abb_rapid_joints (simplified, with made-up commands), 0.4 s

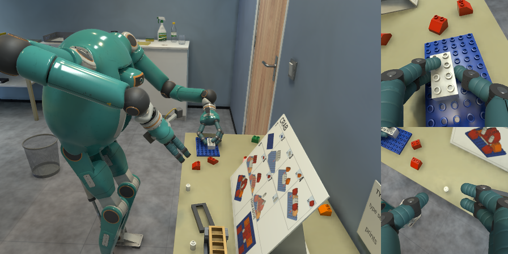R joints 67 113 -73 113 133 -40 48, 427 -398 973, 39 43 -81, 64 -76 -10, 43, tips 0 -31 146, 12 30 147, -12 30 147. L joints 46 25 -31 88 75 -60 29, 500 -42 829, 13 -81 -58, -98 -1 -21, 21, tips 0 20 145, 12 -13 144, -12 -24 147. Torso joints 466. Base. Camera 571 -1166 1422, -13 90 -43, 99 15 2
T_ROB_R: MoveAbsJ [67.3,113.3,-73.0,112.7,132.9,-39.6,48.4], v10, fine, tool0;
T_ROB_R: g_MoveTo 43.4;
T_ROB_R: Set_thumb [0.0,-30.7,145.6];
T_ROB_R: Set_index [11.5,29.9,146.6];
T_ROB_R: Set_middle [-11.5,29.7,146.5];
T_ROB_L: MoveAbsJ [45.6,24.7,-31.1,87.8,74.9,-60.3,29.2], v10, fine, tool0;
T_ROB_L: g_MoveTo 21.4;
T_ROB_L: Set_thumb [0.0,20.4,144.7];
T_ROB_L: Set_index [11.5,-12.6,144.4];
T_ROB_L: Set_middle [-11.5,-23.6,146.7];
Set_torso [465.7];
Set_base [0.0,0.0,0.0];

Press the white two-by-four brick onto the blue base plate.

T_ROB_R: MoveAbsJ [67.4,113.4,-73.0,112.7,133.0,-39.7,48.4], v10, fine, tool0;
T_ROB_L: MoveAbsJ [45.9,24.9,-31.2,88.1,74.4,-60.9,30.0], v10, fine, tool0;
T_ROB_L: g_MoveTo 37.1;
T_ROB_L: Set_thumb [0.0,27.6,145.6];
T_ROB_L: Set_index [11.5,-26.9,146.1];
T_ROB_L: Set_middle [-11.5,-28.3,146.6];
Set_base [0.0,-0.1,0.0];
